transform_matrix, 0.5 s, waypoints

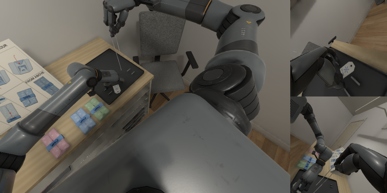R 518 -189 1161, 4 51 -86, 5 86 51, 0, tips 15 41 123, 24 48 124, 6 45 63, -14 43 56. L 484 -107 894, 17 -7 -98, 19 98 -4, 24, tips 17 -19 107, 26 -74 109, 6 -44 75, -13 -40 67. Base. Camera 100 -38 1419, 36 -27 -89, -61 -79 0
right matrix: -0.998 0.046 0.039 0.518 0.059 0.860 0.508 -0.189 -0.010 0.509 -0.861 1.161; gripper: 0.000; thumb: 0.015 0.041 0.123; index: 0.024 0.048 0.124; middle: 0.006 0.045 0.063; ring: -0.014 0.043 0.056
left matrix: -0.966 0.193 0.172 0.484 0.183 0.981 -0.071 -0.107 -0.182 -0.037 -0.983 0.894; gripper: 0.024; thumb: 0.017 -0.019 0.107; index: 0.026 -0.074 0.109; middle: 0.006 -0.044 0.075; ring: -0.013 -0.040 0.067
base: 0.000 0.000 0.000

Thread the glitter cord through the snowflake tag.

right thumb: 0.018 0.052 0.119; index: 0.023 0.038 0.119; ring: -0.013 0.042 0.056
left thumb: 0.017 -0.019 0.108; index: 0.026 -0.073 0.109; middle: 0.006 -0.044 0.076
